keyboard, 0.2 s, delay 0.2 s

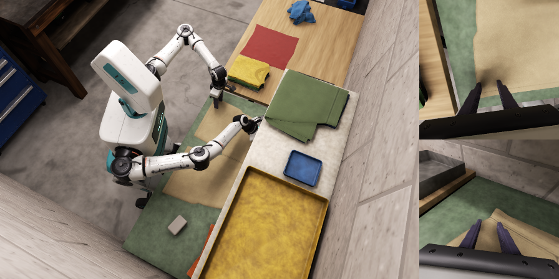R 331 1279 616, 74 67 -7, -10 0 -100, 45. L 39 1277 855, 0 100 0, -43 0 -90, 45. Base. Camera 1298, -1 90 44, 100 1 0

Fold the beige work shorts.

R> f2 L> d1 f1
